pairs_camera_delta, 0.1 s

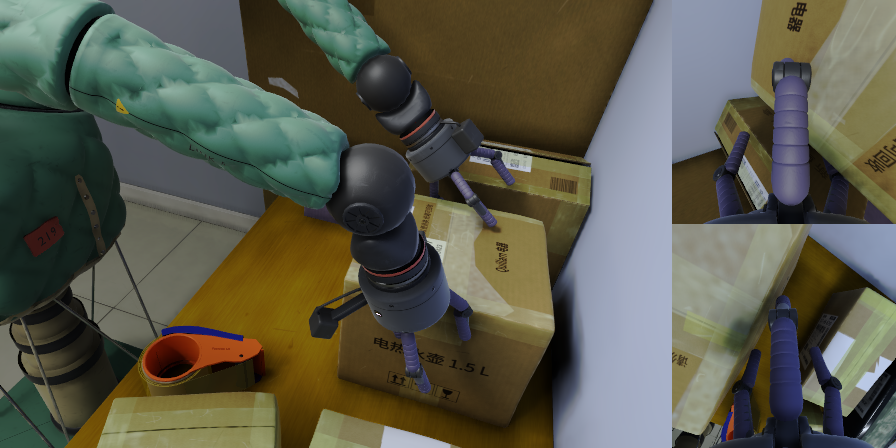R 108 145 539, 33 72 62, 66 29 -69, 77. L 228 -22 699, 66 72 21, -70 69 -14, 102. Camera 597, 4 -80 -60

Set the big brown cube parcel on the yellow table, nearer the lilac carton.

R: position x=+3 y=-6 z=+9 rotation rx=-0.1 ry=+0.0 rz=-0.1 | L: position x=-4 y=+6 z=-8 rotation rx=-1.4 ry=-1.5 rz=-0.6
